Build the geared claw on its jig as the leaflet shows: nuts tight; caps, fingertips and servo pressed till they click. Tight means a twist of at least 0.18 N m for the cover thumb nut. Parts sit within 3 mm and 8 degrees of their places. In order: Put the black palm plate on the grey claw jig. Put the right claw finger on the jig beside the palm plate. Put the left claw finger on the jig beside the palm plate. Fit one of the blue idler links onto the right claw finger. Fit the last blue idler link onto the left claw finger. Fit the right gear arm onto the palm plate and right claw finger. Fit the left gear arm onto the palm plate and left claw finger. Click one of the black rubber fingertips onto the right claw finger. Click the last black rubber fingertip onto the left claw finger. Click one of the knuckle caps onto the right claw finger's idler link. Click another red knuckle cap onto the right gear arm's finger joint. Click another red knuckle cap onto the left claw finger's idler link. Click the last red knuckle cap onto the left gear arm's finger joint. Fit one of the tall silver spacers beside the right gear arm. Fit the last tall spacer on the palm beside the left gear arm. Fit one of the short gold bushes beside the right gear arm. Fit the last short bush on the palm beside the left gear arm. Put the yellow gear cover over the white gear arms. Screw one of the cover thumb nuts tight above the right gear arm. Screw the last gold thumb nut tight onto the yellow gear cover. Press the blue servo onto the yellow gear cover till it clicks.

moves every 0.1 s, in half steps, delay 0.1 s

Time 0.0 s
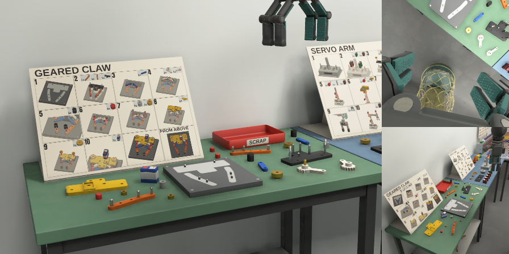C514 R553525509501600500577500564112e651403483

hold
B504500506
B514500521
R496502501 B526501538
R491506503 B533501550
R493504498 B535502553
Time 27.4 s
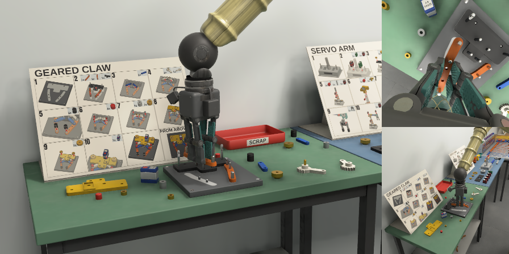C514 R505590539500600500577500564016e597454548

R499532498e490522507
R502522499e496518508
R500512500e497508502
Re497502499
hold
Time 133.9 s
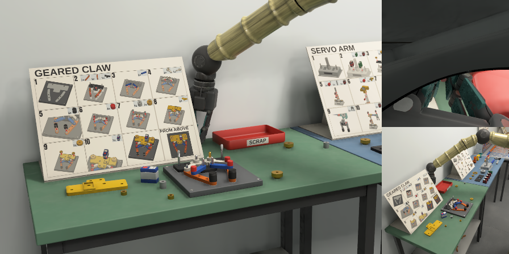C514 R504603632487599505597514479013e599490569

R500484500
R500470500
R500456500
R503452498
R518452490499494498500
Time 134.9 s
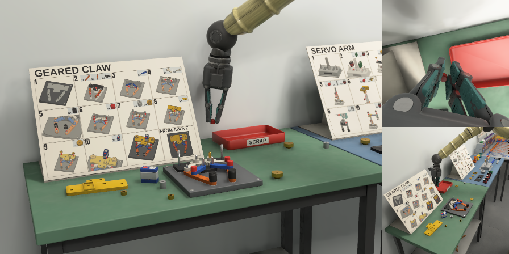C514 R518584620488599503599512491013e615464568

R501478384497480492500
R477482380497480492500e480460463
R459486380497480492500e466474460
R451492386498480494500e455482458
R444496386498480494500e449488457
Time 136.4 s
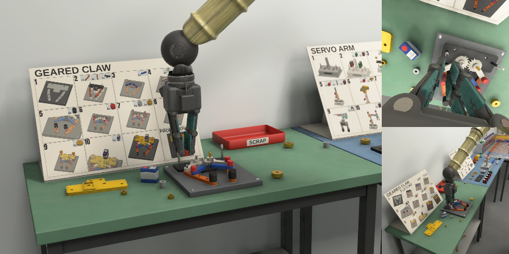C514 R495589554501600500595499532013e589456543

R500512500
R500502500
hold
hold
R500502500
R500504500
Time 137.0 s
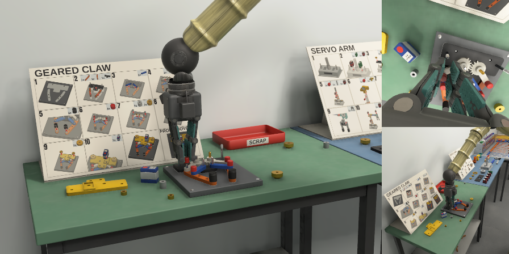C514 R495592554501600500595499532013e588459543

R500508500
R500510500
R500510500
R500510500
R500510500
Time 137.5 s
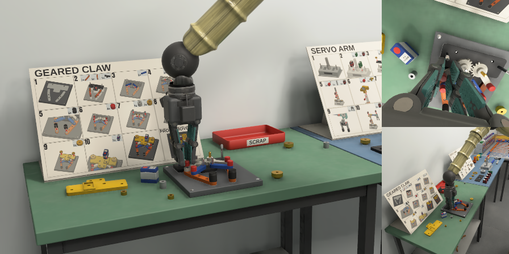C514 R495595555501600500595499532013e587460543

R500510500
R500512500
R500516500
R500518500
R500524500
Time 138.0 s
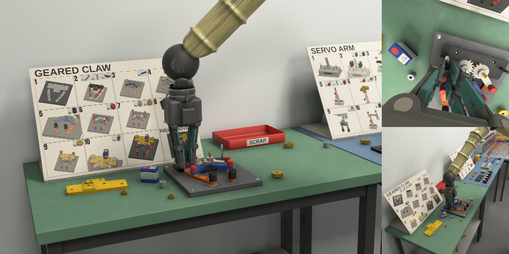C514 R495596555501600499595499532013e586461544

R498502501500500500500
hold
hold
hold
hold
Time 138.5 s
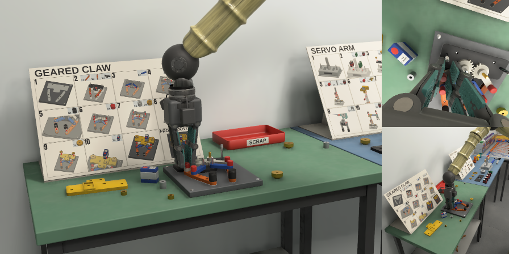C514 R495596555501600499595499532013e586461544

hold
R500500500500500500500
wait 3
R500500500500500500510
R500500500500500500505
hold
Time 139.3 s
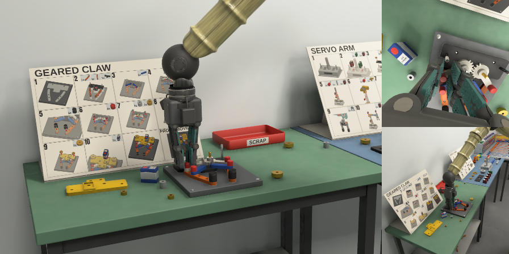C514 R495596555501600499595499532022e586461544

hold
hold
hold
R500482500
R499462498
R501446497503500501500
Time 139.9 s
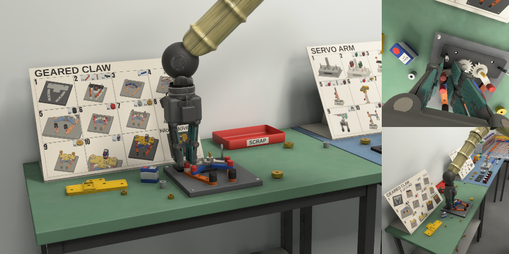C514 R495592555501600499595500532018e588459543

R499446496502500499505
R489462483
R476488468e488500486
R462508451
R456518443500498500500
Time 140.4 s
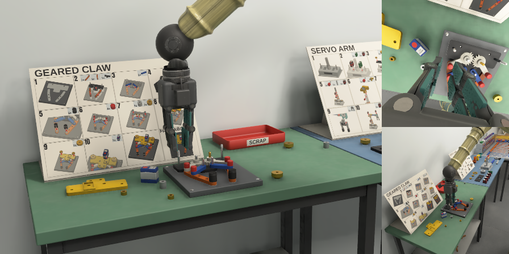C514 R492584550501600500595499532023e588454540

R460522445
R469524458
R479522473
R488520482
R494526492
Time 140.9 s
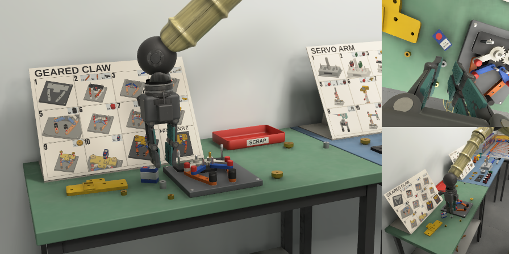C514 R483590538501600500595499532023e578459532

R499530498e494522509
R500524500e497516509
R500512500e498508504
R500502500e500502500
hold
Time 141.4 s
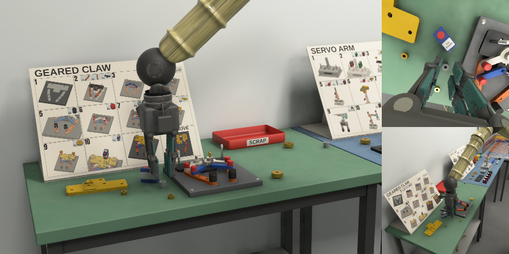C514 R482596538501600500595499533023e576463533

hold
hold
R500510500
R500520500
R500528500
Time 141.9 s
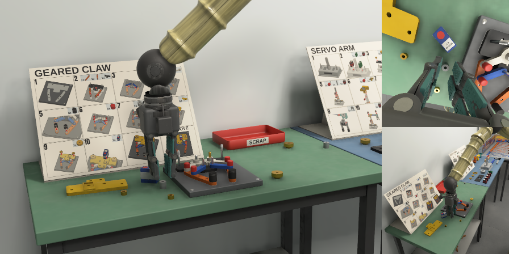C514 R483597538501600500595499533023e576464533

R498528501
R500522500
R502514499
hold
R499500498
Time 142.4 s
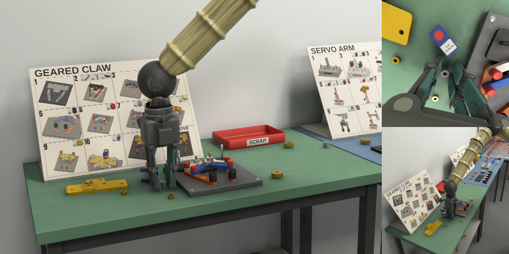C514 R483603538501600500595499532023e574468533

R499498498500500500477
hold
R500500500
hold
hold
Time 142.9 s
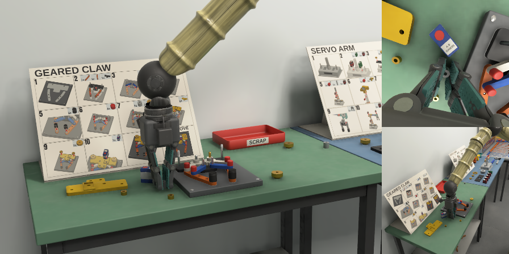C514 R482603538501600500595499532011e574468533

hold
R500480500
R500458500
R502442499
R503438501500498500500e522466504
R513444513500490500500
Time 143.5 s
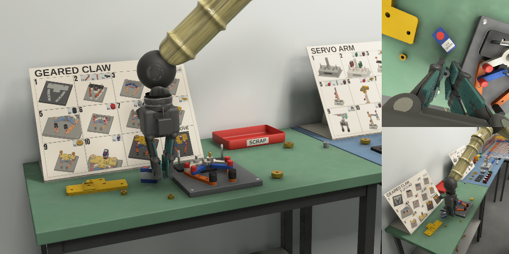C514 R483596538501600500595499532011e576463532

R529452529500480500500
R550460546500472500500
R566466561499466498500
R577474571499462498500e579482570
R581482576499460498500e583490572
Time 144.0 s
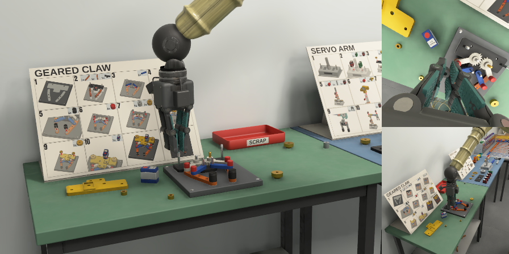C514 R493583548501600500586499551011e589454541

R582492577500460500500e581494566
R578500572500462500500e575500560
R566508561500468500500e560508549
R550516548501474497500e545512537
R533520531501482497500
